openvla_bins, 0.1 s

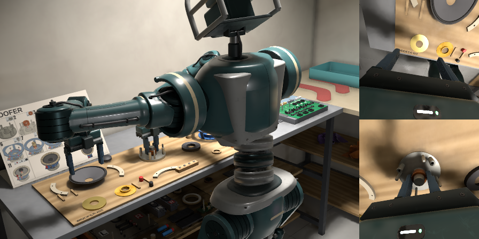R -116 127 1755, 6 93 36, 77 -27 58, 36. L -308 152 1390, 5 93 36, 77 -27 57, 96. Base. Camera 776, -6 -93 -36

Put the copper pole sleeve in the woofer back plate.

128 128 128 128 128 128 118 128 128 128 128 128 128 223 128 128 128
